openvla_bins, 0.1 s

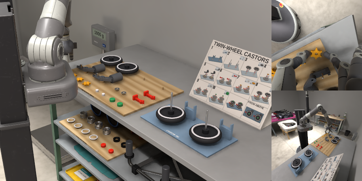R -384 -119 2197, 0 89 45, -16 -45 88, 45, tips 0 -35 176, 30 122 159, 0 33 178, -30 124 157. Base. Camera 907, 0 -90 -44

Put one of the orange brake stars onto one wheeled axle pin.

128 128 128 128 128 128 70 128 130 128 128 128 128 128 126 128 128 128 128 128 128 128
